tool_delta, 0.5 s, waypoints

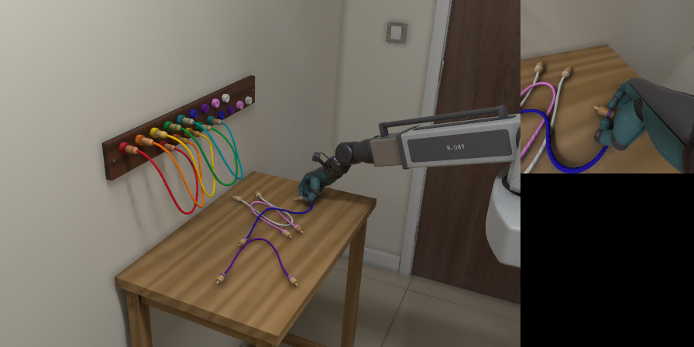R 139 784 1511, -43 86 -28, -27 17 95, 7, tips 18 28 104, 18 65 105, 6 36 86, -9 31 78, -18 32 70. Base. Camera 784, 0 42 91, 100 -1 0

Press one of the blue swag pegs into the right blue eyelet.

R497502505500500500493t500507500i501492499m500501502r500500501l501500501 B500500500
